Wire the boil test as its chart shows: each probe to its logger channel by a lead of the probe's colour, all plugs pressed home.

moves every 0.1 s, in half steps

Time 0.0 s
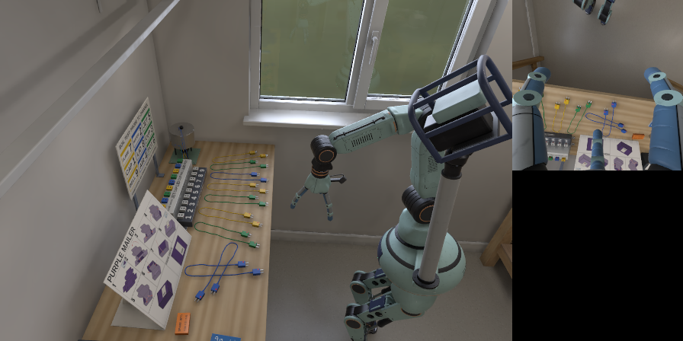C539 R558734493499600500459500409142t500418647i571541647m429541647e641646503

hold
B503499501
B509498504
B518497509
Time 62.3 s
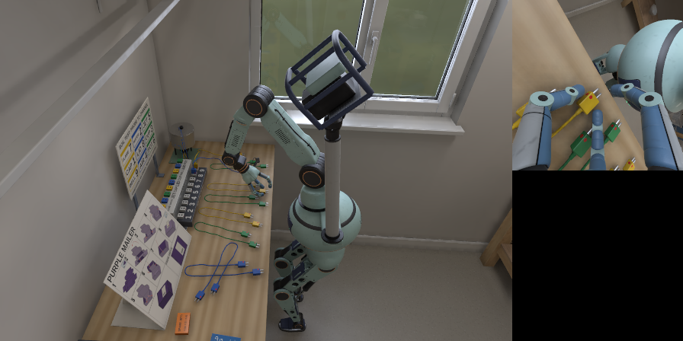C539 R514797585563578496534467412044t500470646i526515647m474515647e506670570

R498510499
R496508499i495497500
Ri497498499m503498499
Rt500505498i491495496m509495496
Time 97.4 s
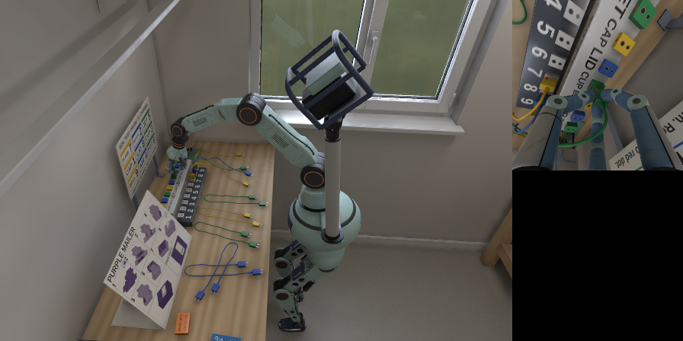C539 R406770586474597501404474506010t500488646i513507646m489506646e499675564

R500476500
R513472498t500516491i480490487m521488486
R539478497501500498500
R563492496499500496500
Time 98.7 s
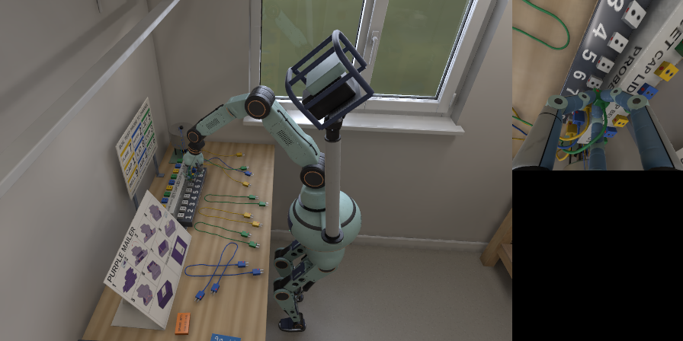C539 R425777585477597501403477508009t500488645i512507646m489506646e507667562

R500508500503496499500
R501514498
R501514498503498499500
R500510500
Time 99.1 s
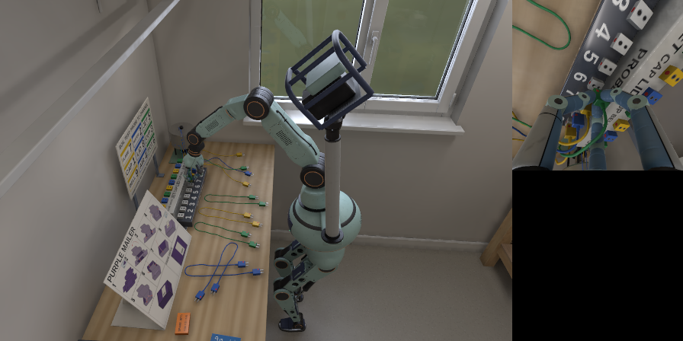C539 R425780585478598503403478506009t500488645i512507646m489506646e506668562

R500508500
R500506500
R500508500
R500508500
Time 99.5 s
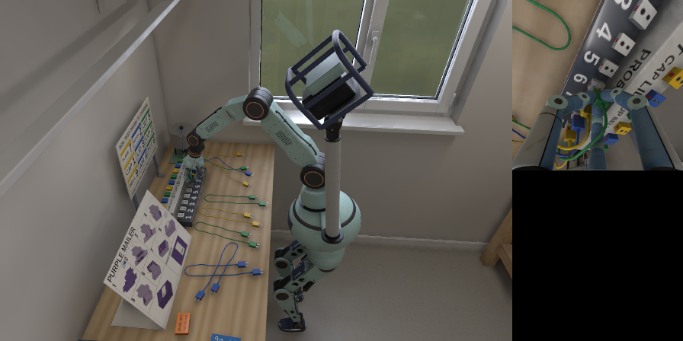C539 R425781585478597503403478506009t500488645i512507646m489506646e505668562

R500506500
hold
hold
R500510500t500519489i475486482m526485480
R502516501
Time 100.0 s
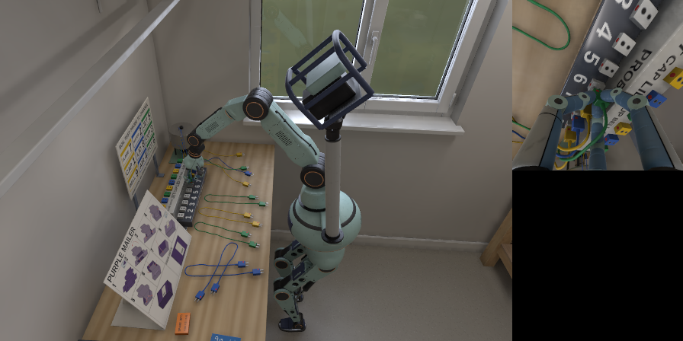C539 R425782585478597503403477506009t500489645i512507646m489506646e505669563

R502522501
R502522501
R503526499
R503528499t500520488i474485481m527485480
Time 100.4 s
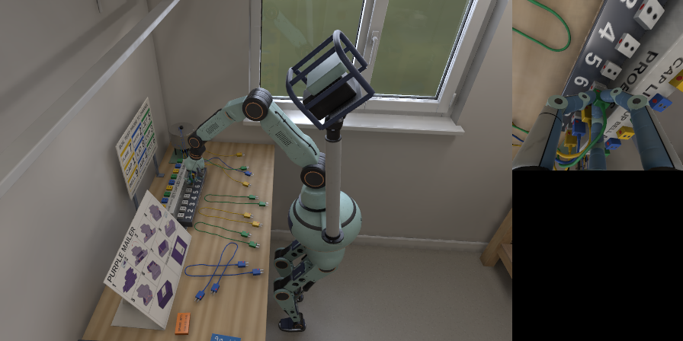C539 R425784585477597503403477506008t500489645i512507645m490505646e504670563

R500522500
hold
hold
R500510500
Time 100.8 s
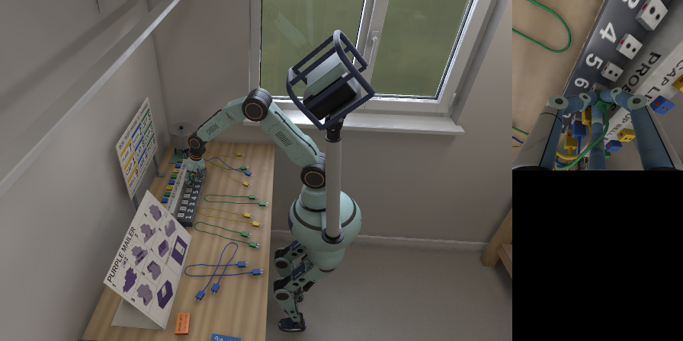C539 R426785585477597503403477506007t500491644i512506645m490505645e504670563

R500502500
R500498500
R500496500
hold
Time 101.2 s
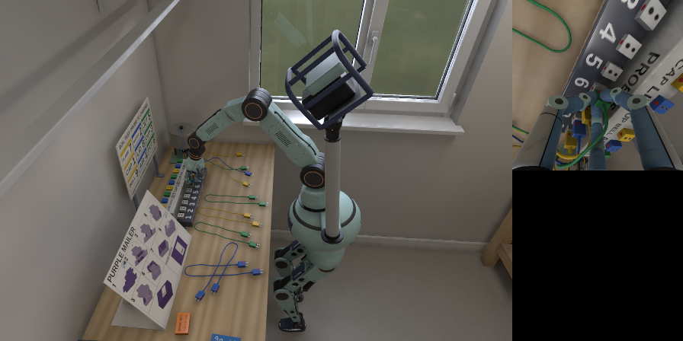C539 R426784585478598503403478506007t500490644i512506645m489505646e504670563

hold
R500502500t500515491i477488485m524488483
R500504500t500514492i479489486m522489485
R500506500t500508495i485493491m515493490
Rt500496500i497500498m502500498
Rt500488502i506505501m492506501
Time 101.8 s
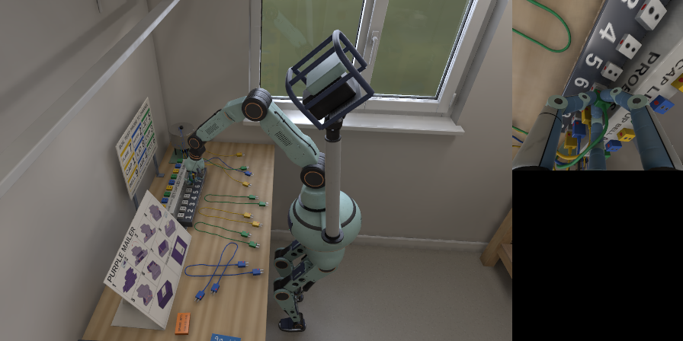C539 R425784585478597503403477506009t500489644i513506645m489505645e504670563

Rt500487502i508506501m491507501
Rt500489502i508506501m490508501
Rt500496501i505503501m490506502
Ri501501500m490505502
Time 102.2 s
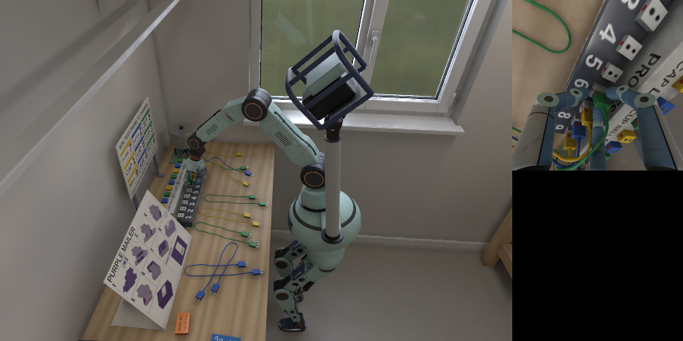C539 R425785584478597503403478506029t500476647i521512646m484511645e504670563

R501500503t500499500i501500500m489505502
R501492503m489504502
R501482503t500494500i505503501m485506502
R502460501t500494500i505503500m486505501
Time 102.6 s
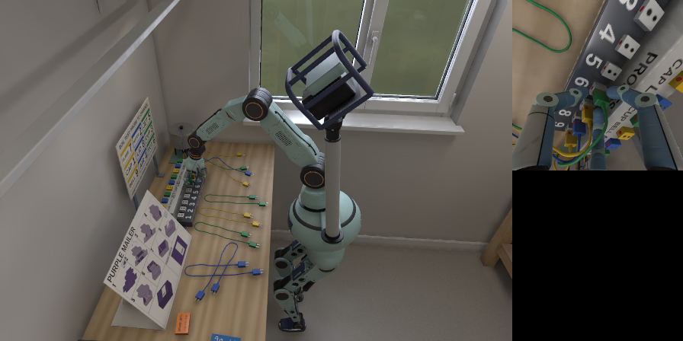C539 R426783585478597503403478506037t500475647i522512646m475515647e505669563

R505436498m489504500
R507412492500498500500m497500500
R509400486501496498500m505497500
R527412482502484494500m507497500
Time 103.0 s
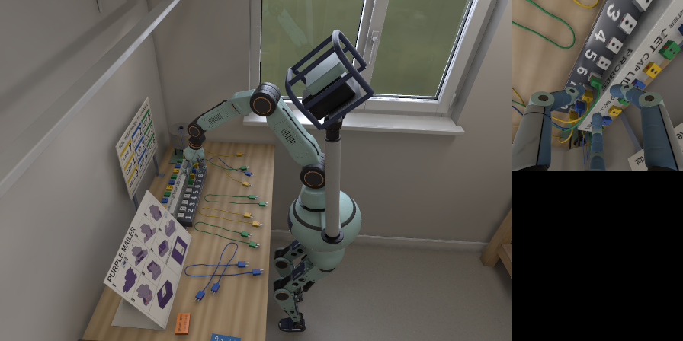C539 R427766583478597503403478504049t500470647i526515646m467518647e513662560

R549436481502468488500m506497499
R576468482505448480500
R595496482504434476500m502499500
R602516480499428472500
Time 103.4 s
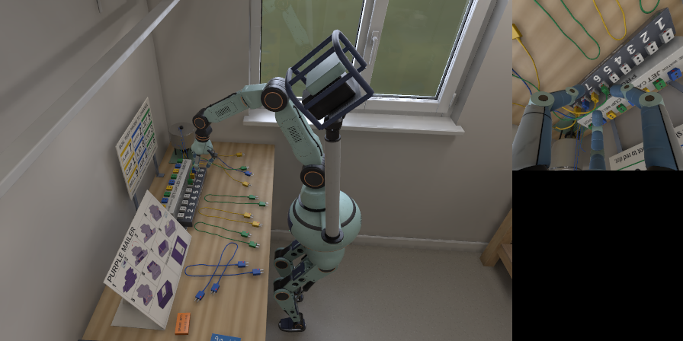C539 R443757579489599500405490469045t500470647i526515646m473515646e523655557

R600528481495428471500
R597538483491428470500
R594542484488430468500
R594544484482430466500
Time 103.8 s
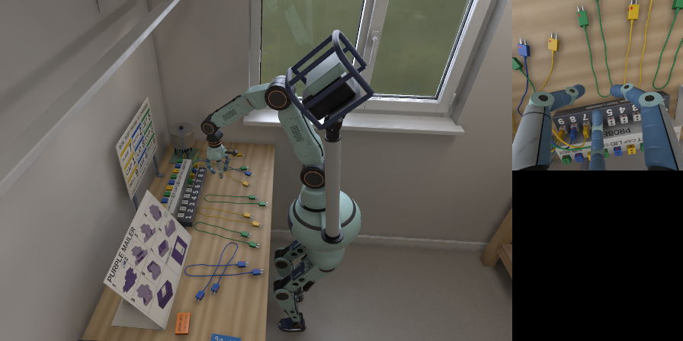C539 R464764575512599495433504426044t500470647i526515646m474515647e525654556

R594544484478432467500
R593544483473434467500
R590542485469436468500
R586542485464440469500
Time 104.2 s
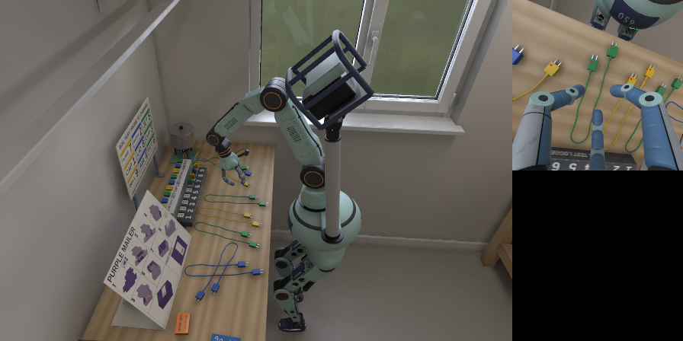C539 R485774572539592490479498402044t500470647i526515646m474515647e520657558

R584544484461444467500
R579548485462452470500
R572548487465460473500
R556540490475474481500
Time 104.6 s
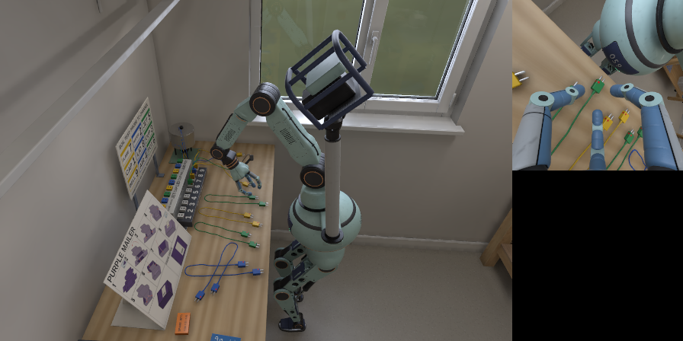C539 R503784568562577485512472405044t500470647i526515646m474515647e510664562

R536526493486486491500
R518512498
hold
hold
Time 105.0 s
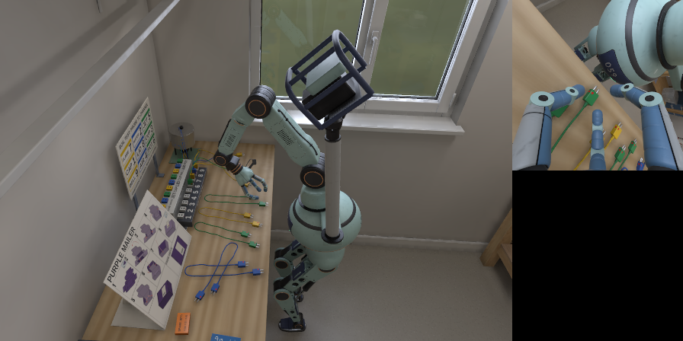C539 R508787568566573484516466408044t500470647i526515646m474515647e507666563

R498500499
hold
hold
R505508493501494503500
R512516483501486504500
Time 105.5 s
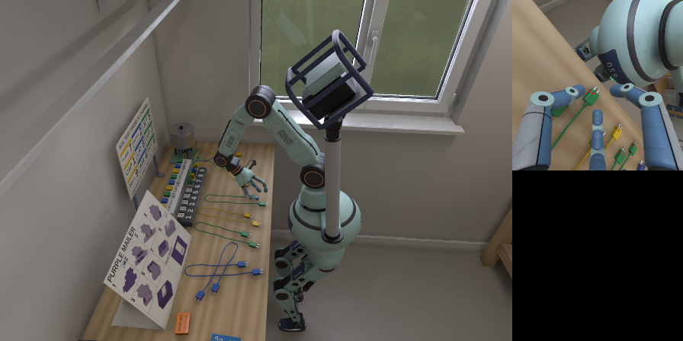C539 R509788567566574487520466408044t500470647i526515646m474515647e507666562

R517526474499480508500
R521536471499478510500
R517538481500484506500
R510532491
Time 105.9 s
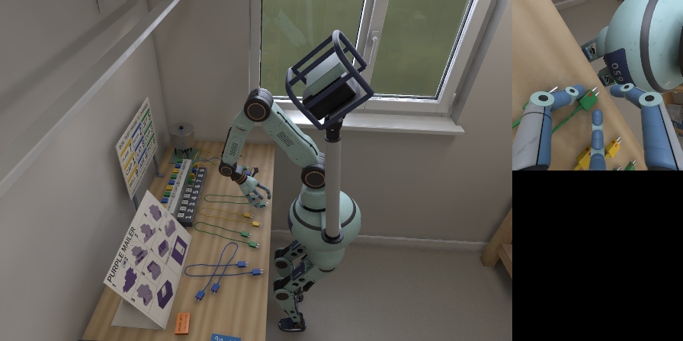C539 R512796562563577495533467412044t500470647i526515646m474515647e505667558

R503524499501498503500
R502514501t500505500i496498500m505497500
R498510499
R496510499
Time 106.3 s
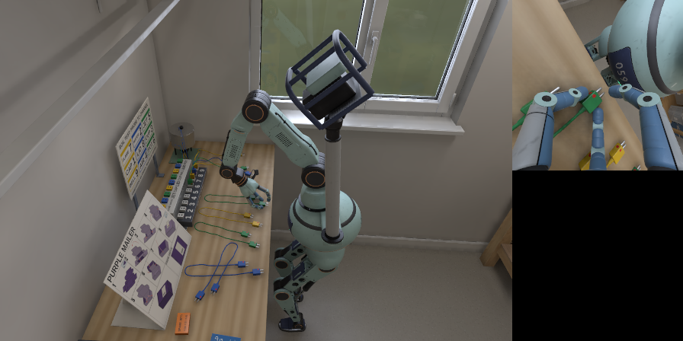C539 R512798562563578496534468411034t500476645i523513646m479514647e504669557

Rt500498501i499500500m501499500
Rt500503500i493496498m506495498
Rt500507498i487493495m512492495
Rt500510496i484490492m516490492
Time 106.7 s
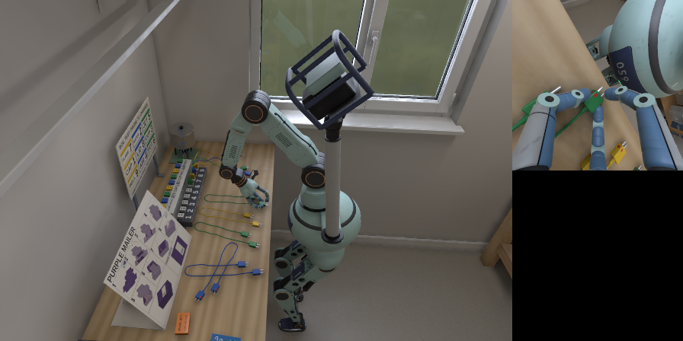C539 R512799562563578496534468411025t500480645i518510645m482511646e503669558

Ri489493494m513491493
R501500498t500510497i493495497m511489494
R500498500i497498500m508487495
R500498500t500508497i501501501m505488496
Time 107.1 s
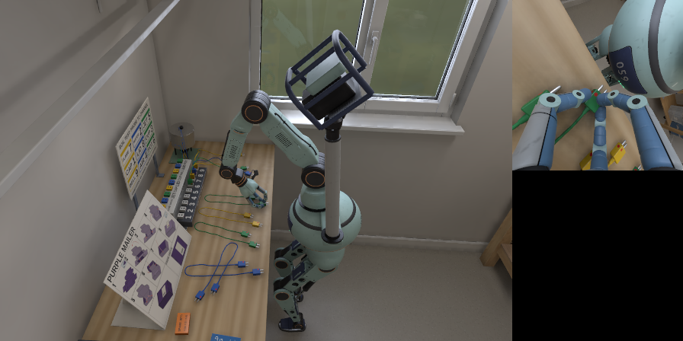C539 R512798562563578496534468411014t500481645i506503640m487513645e503669557

Rt500506498i504503503m502489497
Rt500504498i506504503m500490498
Rt500504499i506504504m499491499
Ri504502502
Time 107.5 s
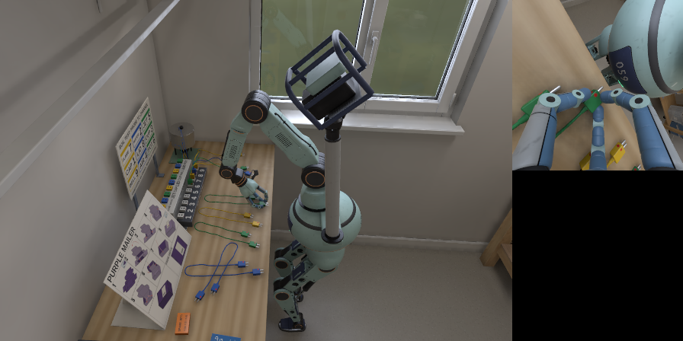C539 R512798562563578496534468411020t500480646i512507643m482511646e503669558

Rt500504499m503493498
Rm505493497
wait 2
R500496500
R500488500
